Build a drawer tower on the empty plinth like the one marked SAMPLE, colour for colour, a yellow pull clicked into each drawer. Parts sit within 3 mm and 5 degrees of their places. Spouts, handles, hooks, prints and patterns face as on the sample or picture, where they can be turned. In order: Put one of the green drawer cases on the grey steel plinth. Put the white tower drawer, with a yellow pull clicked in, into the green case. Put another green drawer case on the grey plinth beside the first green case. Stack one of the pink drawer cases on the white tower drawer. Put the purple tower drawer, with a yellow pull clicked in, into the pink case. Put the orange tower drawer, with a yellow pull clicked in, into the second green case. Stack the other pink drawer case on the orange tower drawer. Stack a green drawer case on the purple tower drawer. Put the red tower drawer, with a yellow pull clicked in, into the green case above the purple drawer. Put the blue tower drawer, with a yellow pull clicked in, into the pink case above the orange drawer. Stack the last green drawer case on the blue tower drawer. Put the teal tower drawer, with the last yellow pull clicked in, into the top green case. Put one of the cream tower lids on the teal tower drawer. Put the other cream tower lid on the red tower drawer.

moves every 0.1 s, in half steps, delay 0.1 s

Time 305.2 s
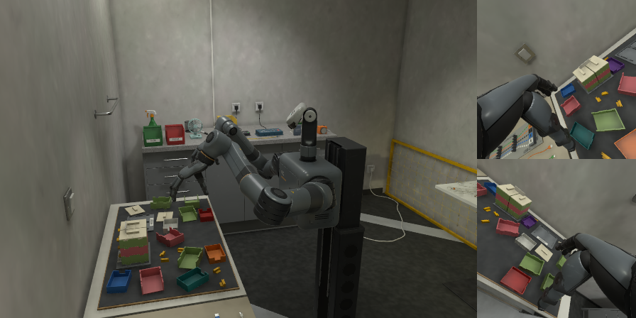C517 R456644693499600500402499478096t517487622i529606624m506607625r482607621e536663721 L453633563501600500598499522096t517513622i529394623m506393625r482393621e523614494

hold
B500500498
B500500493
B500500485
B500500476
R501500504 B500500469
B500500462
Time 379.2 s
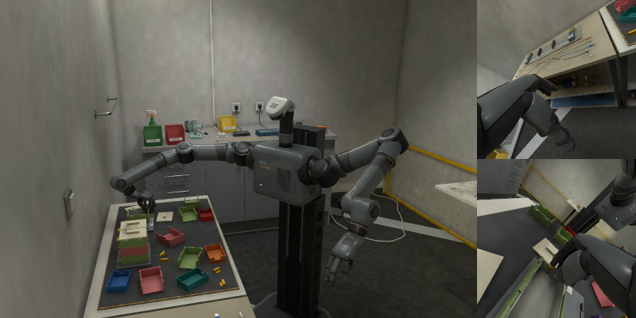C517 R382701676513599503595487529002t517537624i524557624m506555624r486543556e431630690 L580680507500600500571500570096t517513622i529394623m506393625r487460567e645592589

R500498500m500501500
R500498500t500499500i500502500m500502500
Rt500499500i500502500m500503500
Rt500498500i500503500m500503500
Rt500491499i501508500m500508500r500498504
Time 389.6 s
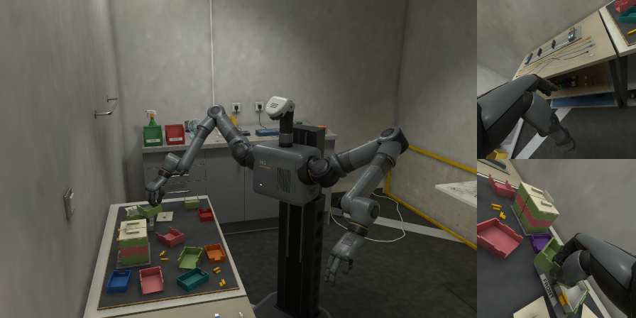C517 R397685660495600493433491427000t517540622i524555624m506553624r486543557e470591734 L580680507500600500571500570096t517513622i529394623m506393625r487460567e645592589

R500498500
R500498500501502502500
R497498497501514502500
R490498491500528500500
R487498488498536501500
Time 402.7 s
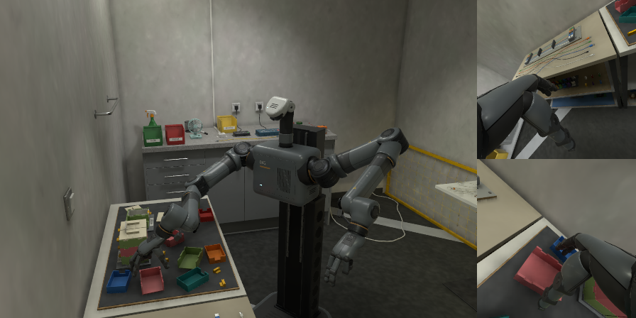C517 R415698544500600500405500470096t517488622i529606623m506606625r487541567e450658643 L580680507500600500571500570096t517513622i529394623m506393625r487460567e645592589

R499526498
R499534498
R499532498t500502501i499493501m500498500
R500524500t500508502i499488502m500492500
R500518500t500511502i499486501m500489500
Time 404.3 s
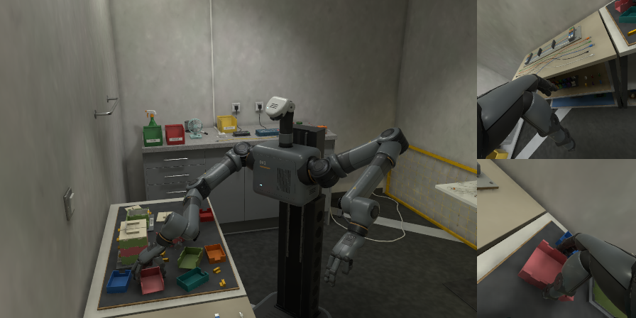C517 R415707544500600500405500469072t516502624i528590625m506591624r487541561e451661643 L580680507500600500571500570096t517513622i529394623m506393625r487460567e645592589

Rr500500497
R500496500
R500486500
R501470502r500501498
R500450504500498500500
R495432510500496500500
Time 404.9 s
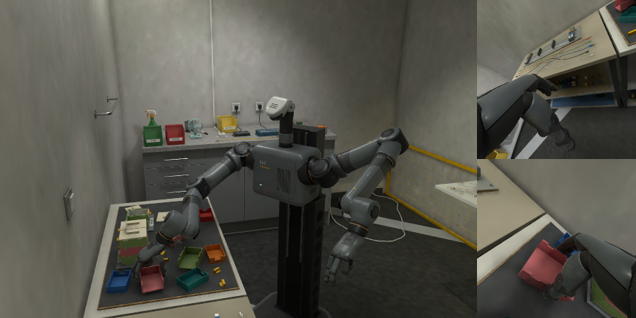C517 R415704544500600500405500469072t516502624i528590625m506591624r487541558e451660643 L580680507500600500571500570096t517513622i529394623m506393625r487460567e645592589

R489420526500492500500
R484416541500486500500
R479414555502482499500
R476414561502482499500e460474563
R476418565500480500500t504533497r500501500
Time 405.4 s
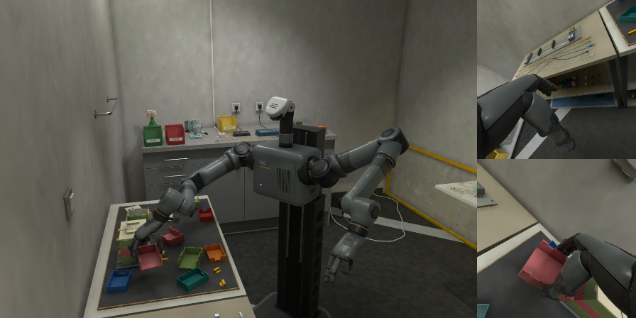C517 R412683552499600500409499460072t516502624i528590625m506591624r487542557e443655651 L580680507500600500571500570096t517513622i529394623m506393625r487460567e645592589

R473420568499478498500
R471432575501476497500
R468444583502474499500
R465460591500470500500
R463474598500468500500
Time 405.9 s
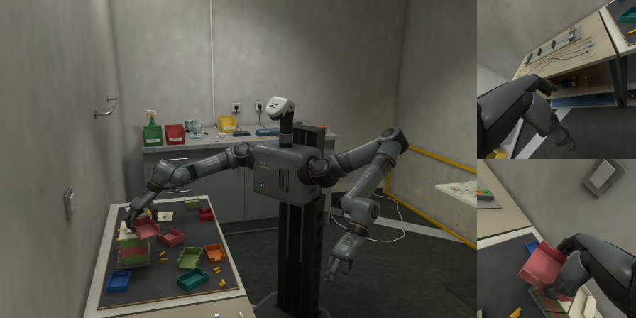C517 R405664571499600500419500441072t517502624i528590625m506591624r486543557e435650670 L580680507500600500571500570096t517513622i529394623m506393625r487460567e645592589

R462486601501468497500
R462492601501468497500e502480604
R462496601499468498500e509480601
R462498601500468500500
R462502601500468500500
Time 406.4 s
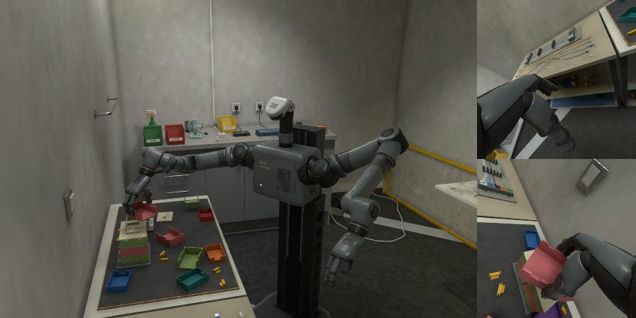C517 R395660598500600500440500420072t517502624i528590625m506591624r486543557e434646698 L580680507500600500571500570096t517513622i529394623m506393625r487460567e645592589

R462506601500468500500
R463518598500470500500
R462528596502470499500
R464536595502470499500
R466540595502470499500
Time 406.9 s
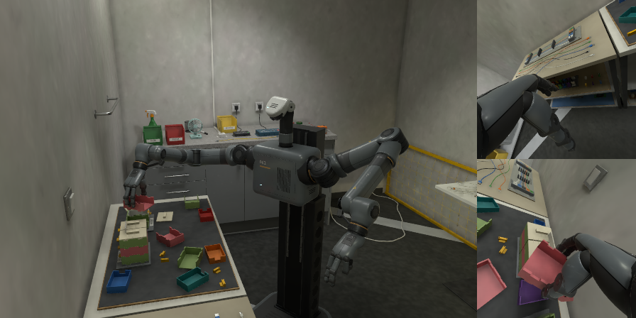C517 R385664624499600500466499406072t517502624i528590625m506591624r486543557e441644717 L580680507500600500571500570096t517513622i529394623m506393625r487460567e645592589

R465544593502470499500
R465544593500470500500
R465546593500470500500
R466546590502470499500
R468544588502470499500
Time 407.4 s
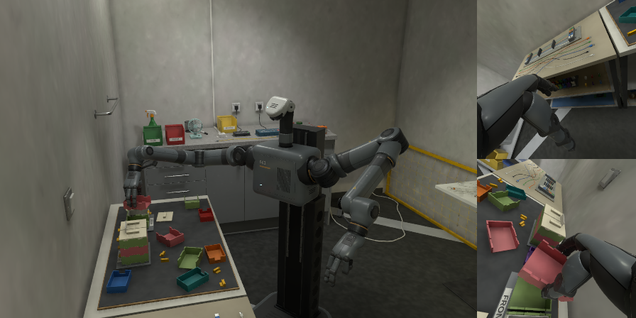C517 R376675649500600499493499400072t517502624i528590625m506591624r486543557e445648724 L580680507500600500571500570096t517513622i529394623m506393625r487460567e645592589

R468542583500472500500
R474538570501478502500
R479534557503482501500
R484526543502486499500
R490516530500490500500
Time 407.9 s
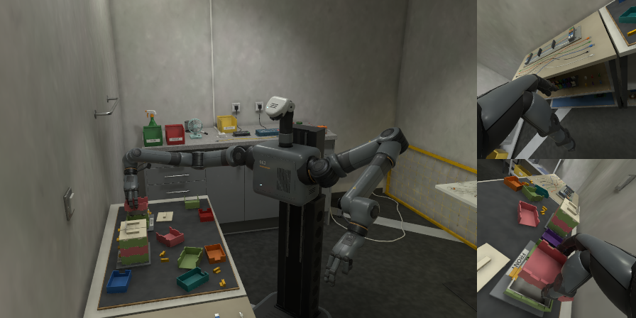C517 R368687670500600499516499401072t517502624i528590625m506591624r486543557e444650721 L580680507500600500571500570096t517513622i529394623m506393625r487460567e645592589

R495508515
hold
hold
R500498500
hold
hold
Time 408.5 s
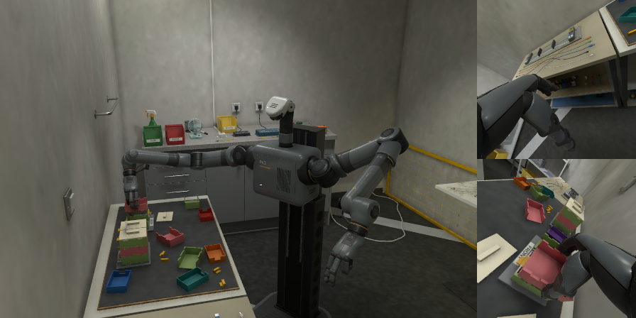C517 R367689674500600499520499402072t517502624i528590625m506591624r486543557e443650719 L580680507500600500571500570096t517513622i529394623m506393625r487460567e645592589

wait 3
R504504499
R507510497501500502500
R507514497
R507512497
R506510498
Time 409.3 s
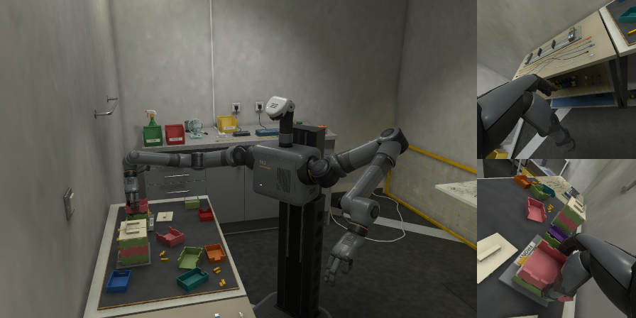C517 R368691674499600500520500402072t517502624i528590625m506591624r486543557e444651720 L580680507500600500571500570096t517513622i529394623m506393625r487460567e645592589

R502508499
R500508500
R500508500
R500506500
R500506500
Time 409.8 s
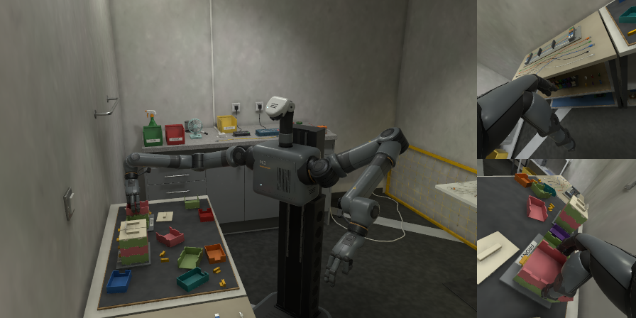C517 R368694673499600500520500402072t517502624i528590625m506591624r486543557e445652721 L580680507500600500571500570096t517513622i529394623m506393625r487460567e645592589

hold
R502504499
hold
R500504500
hold
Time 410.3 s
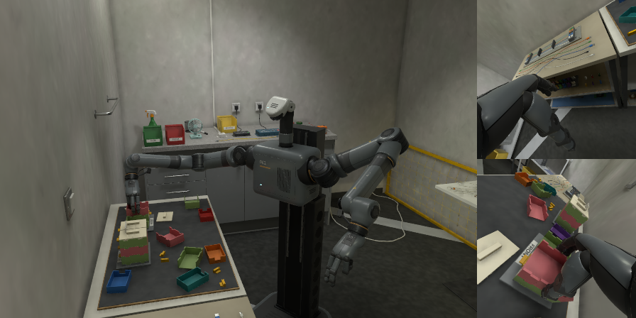C517 R368694673499600500520500402072t517502624i528590625m506591624r486543557e445652721 L580680507500600500571500570096t517513622i529394623m506393625r487460567e645592589

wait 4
R500502500t502517500i499490500m500493500
R500500500t500499500i500499500m500499500
Ri500501500m500501500
Rt500499500i500502500m500502500
Rt500499500i500502500m500503500
Rt500499500i500503500m500503500
Rt500492499i501510500m500510500r500499504
Rt500490498i501508500m500511500r500498506
Rt500493499r500498507
Ri500503500r500499505
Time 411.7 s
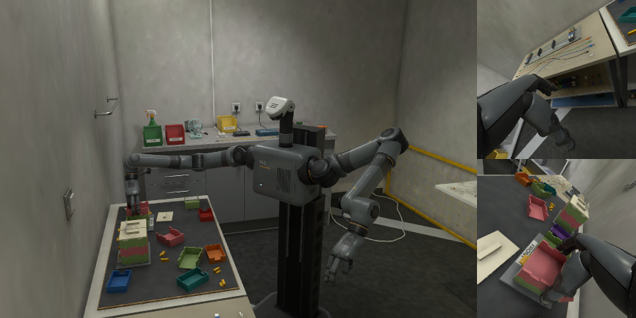C517 R368694673499600500520500402092t517492623i529601625m506601625r487541560e445652720 L580680507500600500571500570096t517513622i529394623m506393625r487460567e645592589

Rr500500504
hold
Ri500501500r500500502
hold
hold
hold
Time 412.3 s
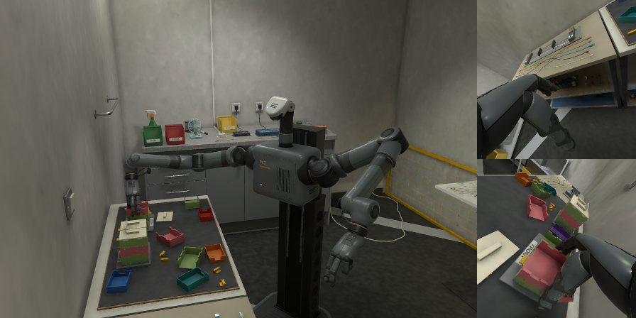C517 R368694673499600500520500402096t517489623i529604624m506605624r487540567e445652720 L580680507500600500571500570096t517513622i529394623m506393625r487460567e645592589

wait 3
R500486500
R502472499
R505458492503496501500
R512452480503492501500t500501500i500498500m500497500
R525454458503484501500t500507501i499492501m500491500
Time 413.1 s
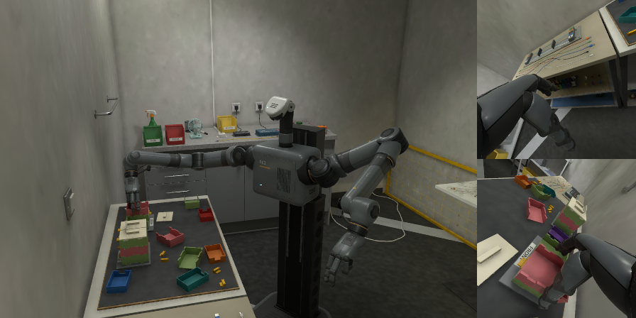C517 R369689673499600501521501402096t517489623i529604624m506605624r487540567e444651721 L580680507500600500571500570096t517513622i529394623m506393625r487460567e645592589

R537464441504474500500t500512501i499487500m500487500e489486487
R543472428506468500500t500514500i499488500m500488500
R548478424507466502500t500512500i499489500m500488500
R549482421505466502500t500511500i499489500m500488500
R549484421505466502500t500513500i499488500m500488500
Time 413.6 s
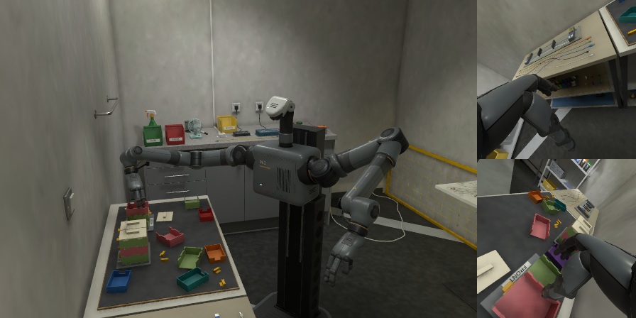C517 R378680657497600505543506410068t517505623i527589625m506589624r487540567e441648717 L580680507500600500571500570096t517513622i529394623m506393625r487460567e645592589

R547484422505466502500t500513500i499489500m500488500
R549486421503466503500t500511500i499488500m500488500
R549488421504466505500t500509500i500495500m500493500e481490456
R549490421504464505500t500502500i499494500m500495500e481480458
R548490424504466505500t500503500m500497500e482480453
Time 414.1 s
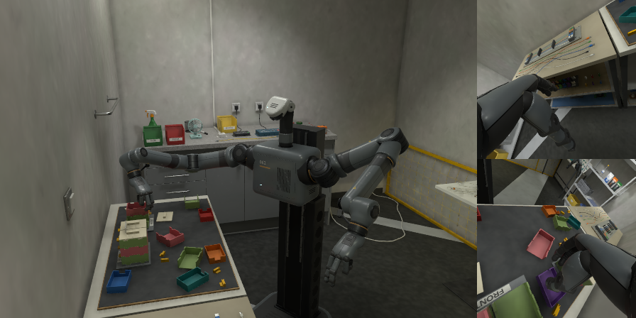C517 R391676636491599508569512429033t517521624i526571625m506571624r487540567e437648705 L580680507500600500571500570096t517513622i529394623m506393625r487460567e645592589

R549494423504466505500i500498500m500499500e484484448
R549496421504466505500t501513497i500494498m500494498r500500498e487484445
R549498421502466506500t500502500i500498500m500499500r500499500e488484442
R549504423502466506500i500501500r500500501e491490439
R548512425502466506500r500500501e494488440
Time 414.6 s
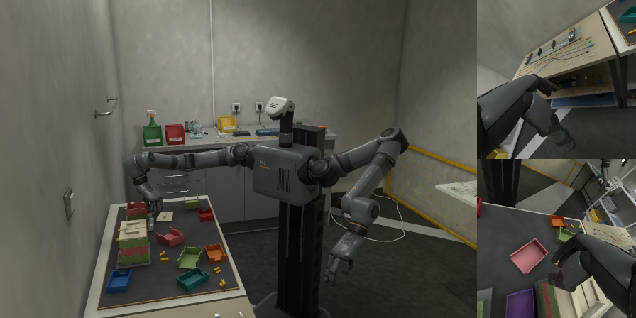C517 R404675615483598509587519455019t517530622i525566624m506566623r487540566e433643691 L580680507500600500571500570096t517513622i529394623m506393625r487460567e645592589

R546520426502466506500e500496438
R543528434500470504500
R532548451499478503500
R520564469499486503500
R509570486501492502500
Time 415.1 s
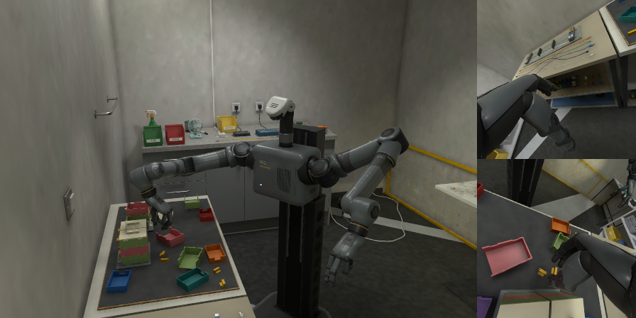C517 R415681596477597505595524481026t517525624i525569625m506568624r487540567e433644676 L580680507500600500571500570096t517513622i529394623m506393625r487460567e645592589

R504562494
R502548499
R502534499
R500518500
hold
